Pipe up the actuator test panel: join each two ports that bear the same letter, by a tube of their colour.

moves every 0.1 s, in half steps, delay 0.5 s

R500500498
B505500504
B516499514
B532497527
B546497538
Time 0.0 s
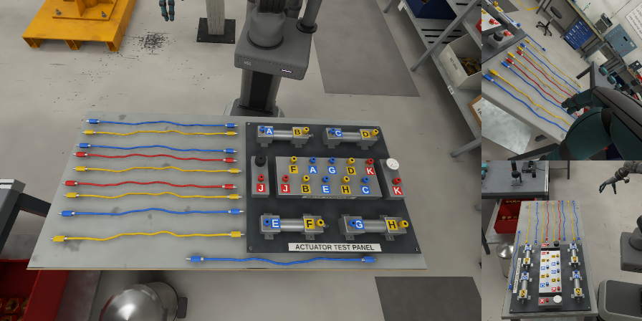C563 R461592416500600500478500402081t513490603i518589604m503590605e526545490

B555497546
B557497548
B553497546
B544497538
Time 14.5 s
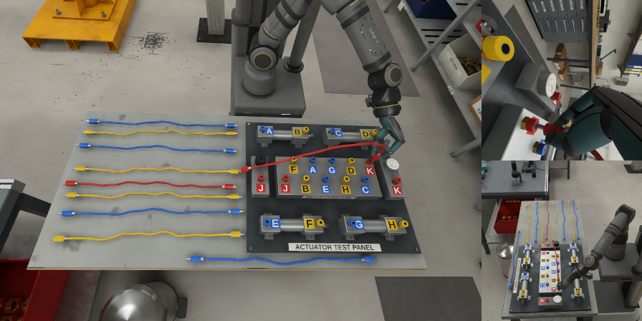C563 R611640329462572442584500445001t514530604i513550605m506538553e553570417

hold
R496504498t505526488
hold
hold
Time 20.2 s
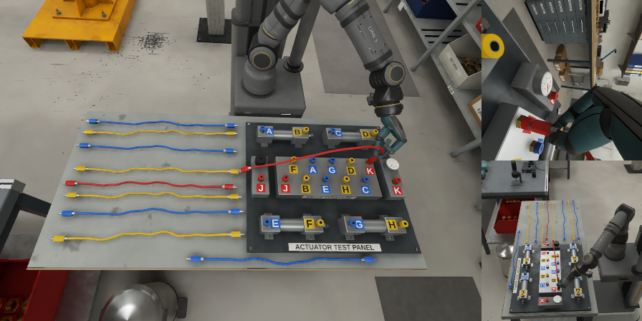C563 R610638329464574443584499445000t510533604i513546606m506538553e552570416

R494526496
R492526498
R492524498
R494514498
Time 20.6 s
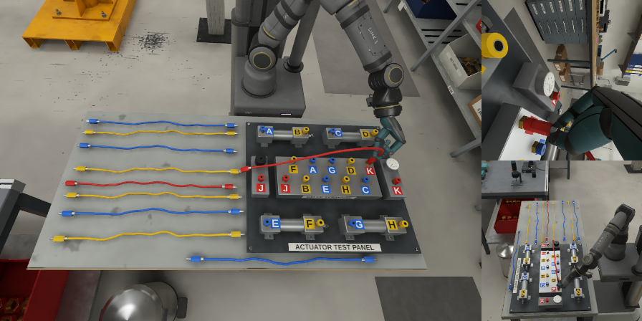C563 R610639329464574443584499445000t510533604i513546606m506538553e552570416

R498502496
R498492496
R498486498
R498486498
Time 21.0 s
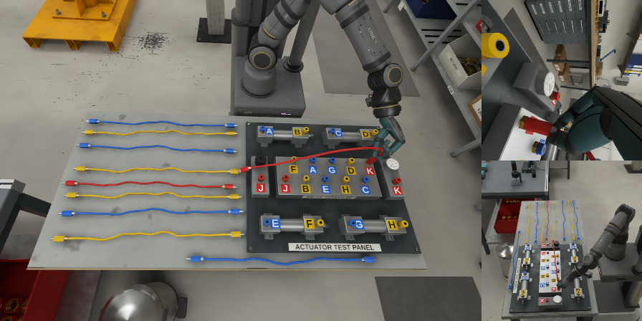C563 R610639329464574443584498446000t510533604i513547606m506538553e552570416

R500488500t503519492i504479490
Rt502521491i505478489
Rt502522490i505477488
hold
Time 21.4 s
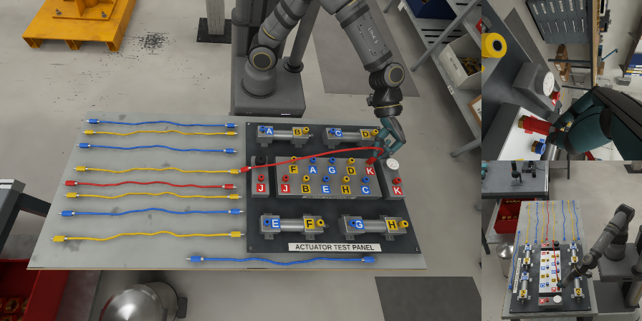C563 R610638328463574444584500445000t512533604i514546605m506538553e552570416

hold
hold
hold
Rt501520491i504480490m500500501
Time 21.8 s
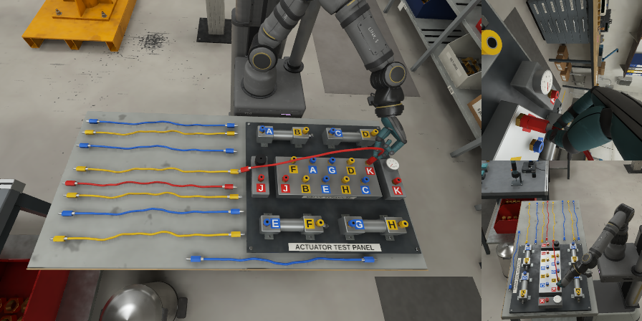C563 R610638328463574444584500445000t514533604i514544605m506538552e551570416

Rt500509496i502492496m500498503
Rt498495500i499506500m500500505
Rt498489500i499512500m500500505
Rt498488500i498513500m500500505
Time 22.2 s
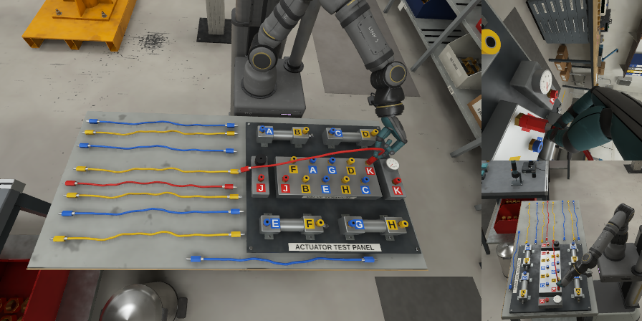C563 R610637328463574444584500445000t515534604i514544605m506538552e551570416

Ri499509500
Rt500497500i500503500
Rm499500502
R500490506
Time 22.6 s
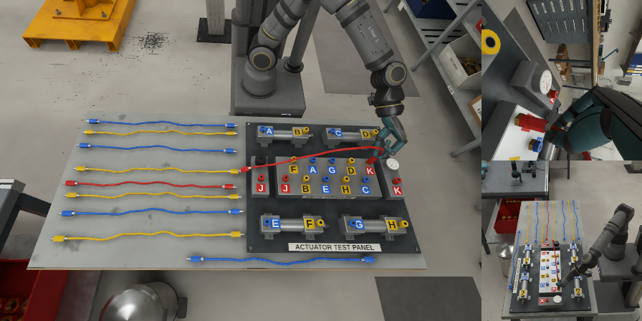C563 R610637328463574444584500445001t513529604i514549605m506537557e551569416

R509470520502502500500m500500502
R503444532508504496500m500500501
R479420537520504491500
R443410532530506487500
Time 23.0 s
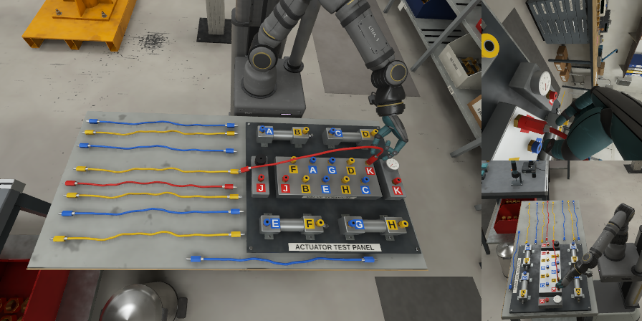C563 R610637329463574444584500445013t513521604i513557605m506537561e551569416

R407416519537508483500
R380432504539512479500
R362448493535516475500
R351466483527520473500
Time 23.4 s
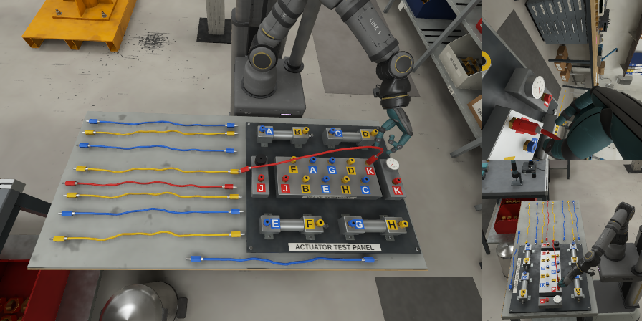C563 R611629333464577448583501444013t513522604i513557605m505536562e546568418

R349484477515526473500e409506529
R349504473505534476500
R353518473497540482500
R359528471494544488500
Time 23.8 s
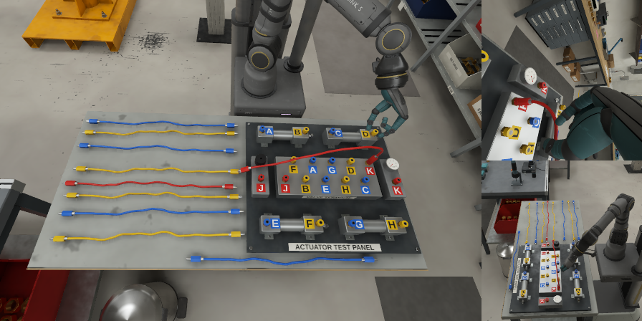C563 R592617336472591469579504439012t513522604i513557605m505536562e530565421

R365536471492546494500
R371544469492550500500
R375550469496552508500
R381556468500554512500
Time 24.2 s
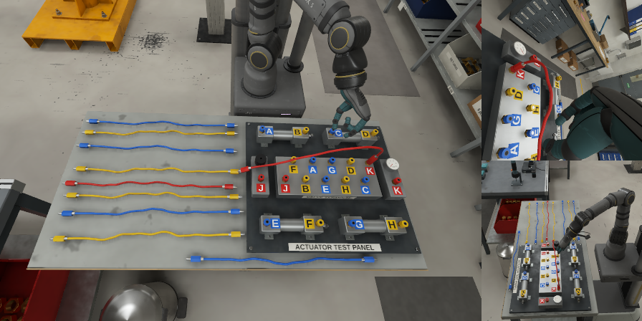C563 R566616332482596478567496426012t513522604i513557605m505536562e515567427

R389560470507552514500
R397562472509550514500
R411562475509544514500
R427562481508534510500
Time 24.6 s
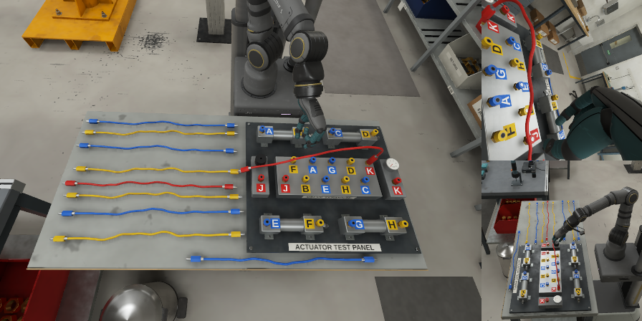C563 R543623327477595480542491410012t513522604i513557605m505536562e515567432

R448560488504522506500
R466548493502512502500
hold
R494510498
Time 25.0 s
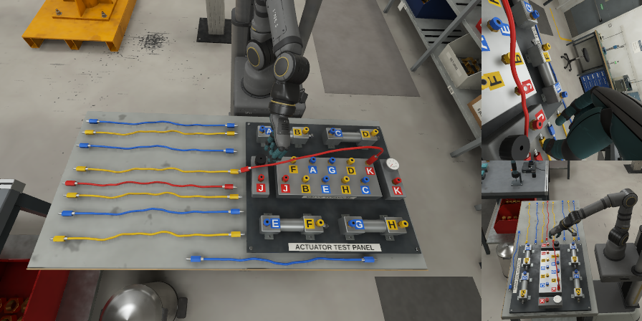C563 R524634323465594493513498401012t513522604i513557605m505536562e524565425

hold
hold
hold
hold
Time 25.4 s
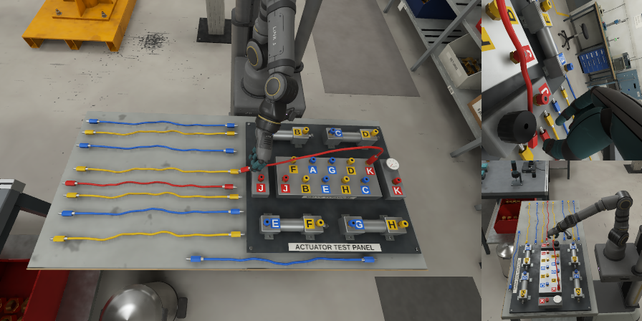C563 R517643321463593499503500400012t513522604i513557605m505536562e528565419

hold
R500500500
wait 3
R496512500506496494500
R490524498512492488500
R484540499517488479500
R480546497517486477500
R482540497511490484500
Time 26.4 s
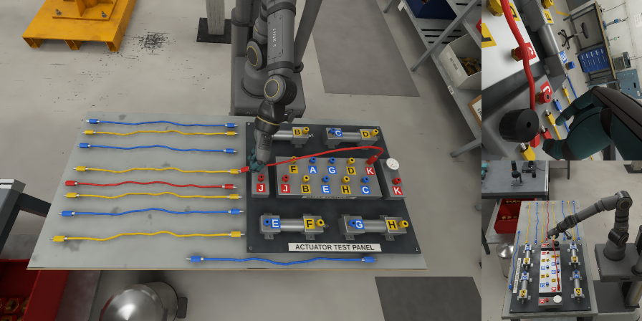C563 R517643321463593499503500400012t513522604i513557605m505536562e528565419

R488530498506494492500
R494516498
hold
hold
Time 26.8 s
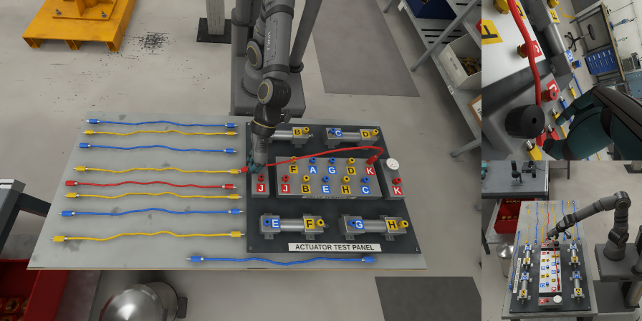C563 R515648322470595504508507401012t513522604i513557605m505536562e530566414

R500500500t500501500i500499500
Rt500504500i500496500
hold
Ri500496500
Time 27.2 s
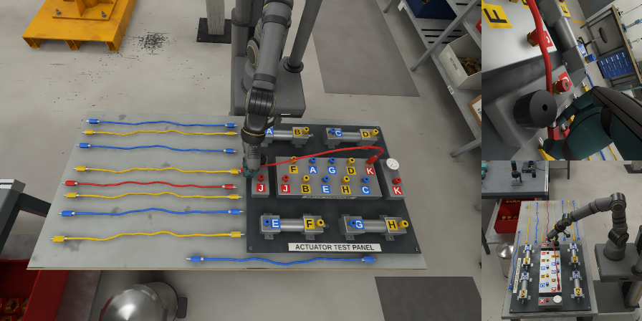C563 R513653321475597507512510401012t513522604i513557605m505536562e531567411

Rt500503500i500496500
Ri500496500
Rt500503500i500496500
Rt500499500i500499500
Rt501509497i502490496m500500499
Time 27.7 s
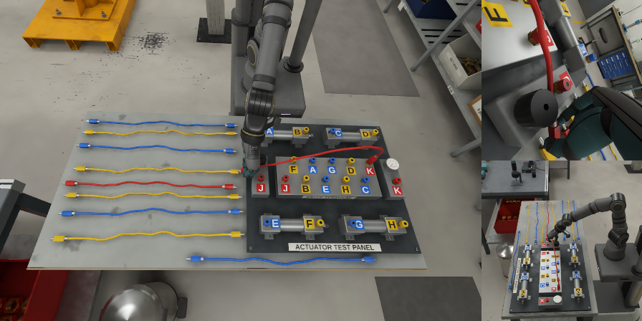C563 R513653321475597507512510401008t513525604i513554605m505536562e531567411

Rt502520493i503481492m500500497
R500498500t503526488i505476487
R500492500i505477488m500500497
R500480500t503525489i505476488m500500497
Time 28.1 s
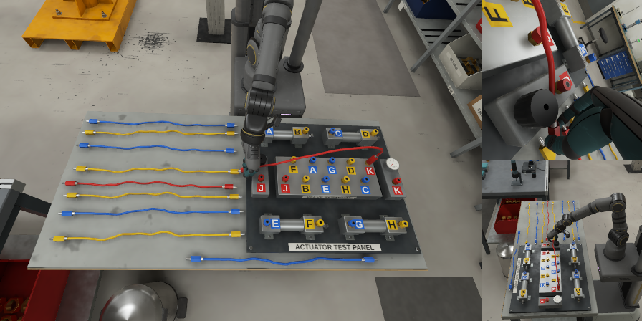C563 R513653321475597507512510401005t513526604i513551606m505536562e531567411

R500454498
R498432498m500500497
R498426500
R498436500
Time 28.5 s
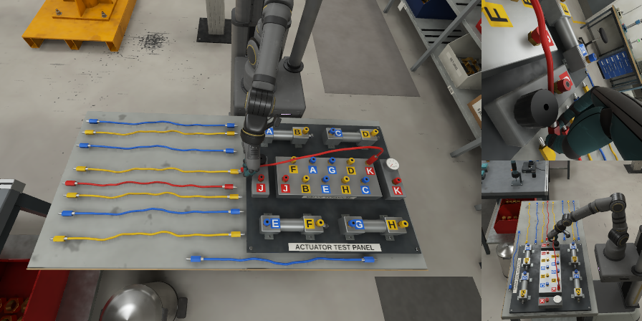C563 R513653321475597507512510401002t513528604i513549605m505537560e531567412

R500460500m500500498
hold
hold
Rm500501498
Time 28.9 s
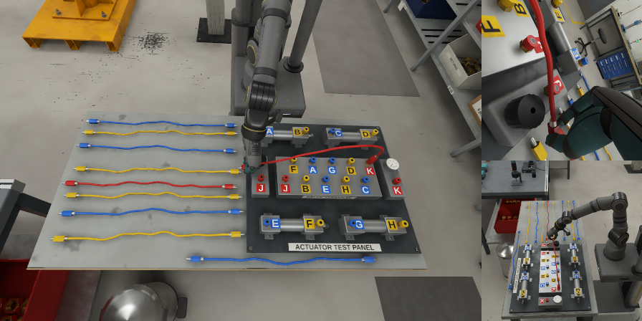C563 R514644321475597507513510401002t513528604i513549605m505537556e529566416

hold
R502498498500498498500
R514482497502496494500
R534466495502492488500
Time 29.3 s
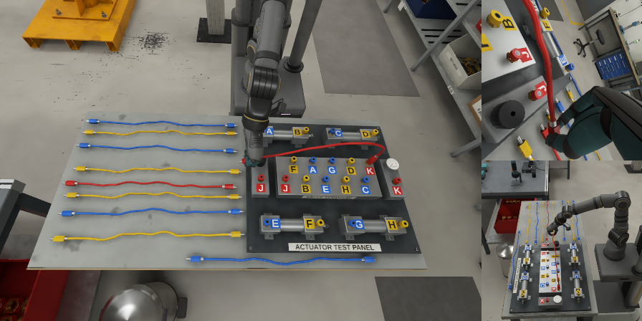C563 R514638322475597507513510401002t513528604i513549605m505537554e528565418

R570456489505486482500
R603456484507484476500
R631460481509482474500
R645464481509482472500
R649468483511480474500
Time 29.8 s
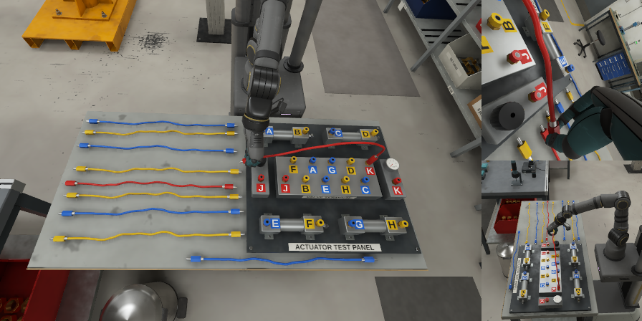C563 R515636321477597507514510402002t513528604i513549605m505538553e528565418

R652474484511480472500
R652480484513480472500e544514456
R652484484513480470500
R650492485513480470500
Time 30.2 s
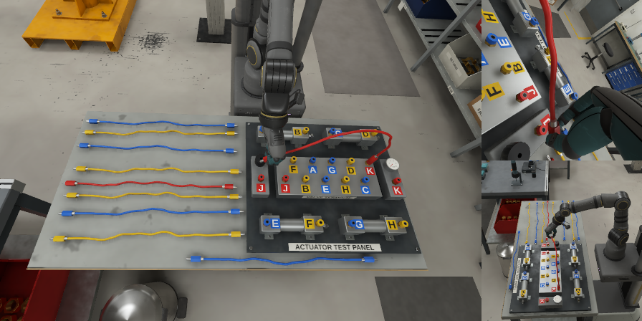C563 R534629319490599509525512404002t513528604i513549605m505538553e530566415

R648498487513478468500
R644506487513474464500
R638512487515472459500
R632520487516470457500
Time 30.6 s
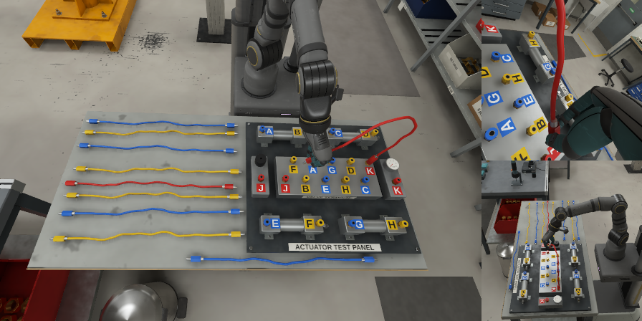C563 R561624316505599516538513409002t513528604i513549605m505538553e537568408

R628524487518468457500
R622530486520466457500
R616534486523466459500
R600538486523468461500
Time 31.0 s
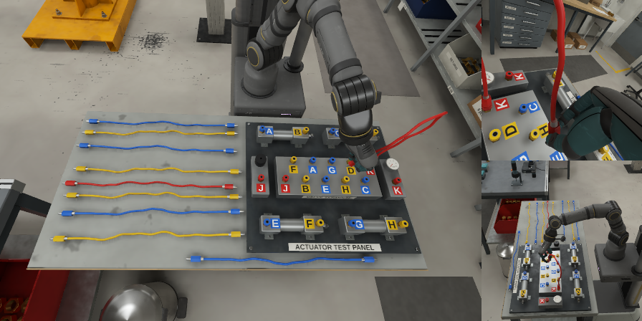C563 R588624315520594526554512416002t513528604i513549605m505538553e545574397

R582542489521472467500
R554548492515480475500
R530550495511488484500
R510536498
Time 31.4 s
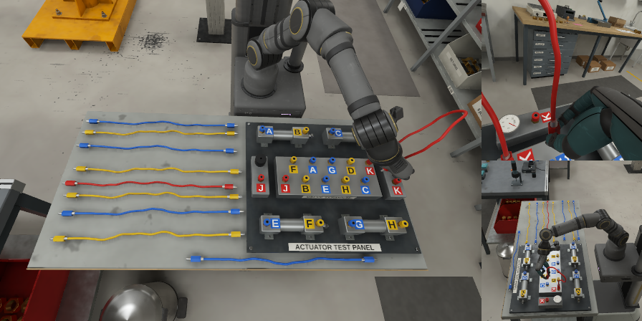C563 R612628313536583543571505430002t513528604i513549605m505538553e551587382

hold
hold
hold
R498498500
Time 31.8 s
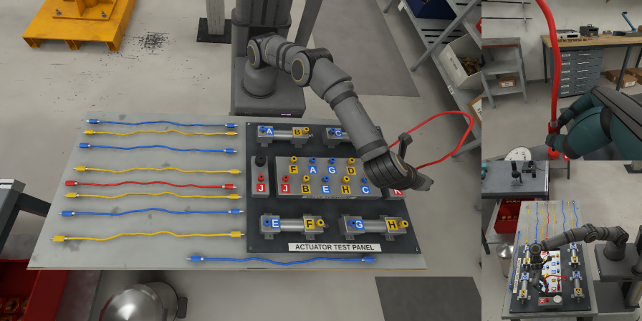C563 R626635312541570558582499443002t513528604i513549605m505538553e554606370

hold
hold
hold
hold
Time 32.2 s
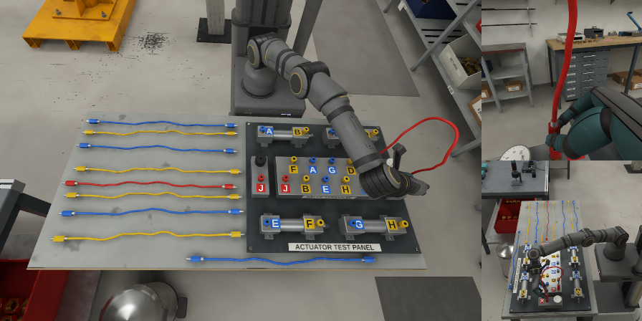C563 R627639312542568560583498444002t513528604i513549605m505538553e554608369

R500500500494500504500
R500502502488500506500
R498504502488500506500
R498504502
